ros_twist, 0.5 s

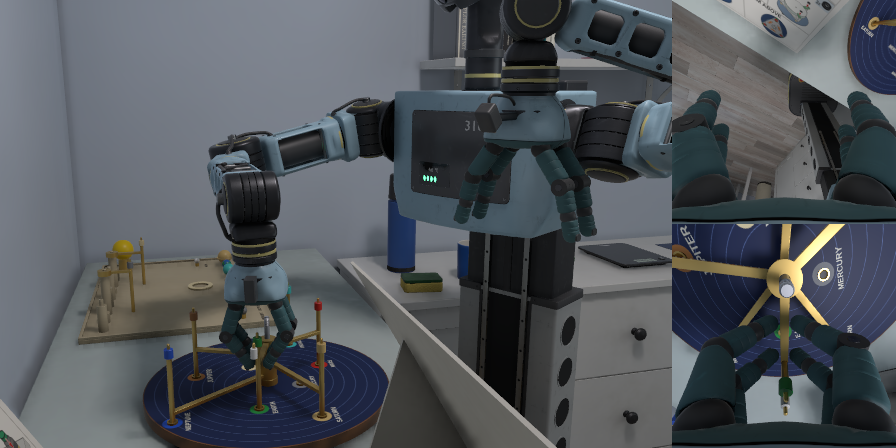R 495 -53 87, -2 2 -100, -68 73 3, 10, tips 19 -13 130, 19 14 130, -19 13 130, -19 -13 130. L 371 263 307, 0 0 -100, 0 -100 0, 112, tips 19 66 131, 19 -66 131, -19 -66 131, -19 66 131. Base. Camera 1007 615 448, -69 -70 -21, -71 70 0

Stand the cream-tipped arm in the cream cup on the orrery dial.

right_twist: {linear: {x: -0.008, y: -0.031, z: 0.133}, angular: {x: 0.00, y: 0.00, z: -0.05}}
right_gripper: {position: 0.015}
right_thumb: {thumb_x: 0.000, thumb_y: -0.002, thumb_z: 0.001}
right_index: {index_x: 0.000, index_y: 0.004, index_z: 0.001}
right_middle: {middle_x: 0.000, middle_y: 0.003, middle_z: 0.001}
right_ring: {ring_x: 0.000, ring_y: -0.003, ring_z: 0.001}
left_twist: {linear: {x: 0.000, y: 0.000, z: 0.000}, angular: {x: 0.00, y: 0.00, z: 0.00}}
left_gripper: {position: 0.112}
left_thumb: {thumb_x: 0.000, thumb_y: 0.000, thumb_z: 0.000}
left_index: {index_x: 0.000, index_y: 0.000, index_z: 0.000}
left_middle: {middle_x: 0.000, middle_y: 0.000, middle_z: 0.000}
left_ring: {ring_x: 0.000, ring_y: 0.000, ring_z: 0.000}
cmd_vel: {linear: {x: 0.000, y: 0.000}, angular: {z: 0.000}}
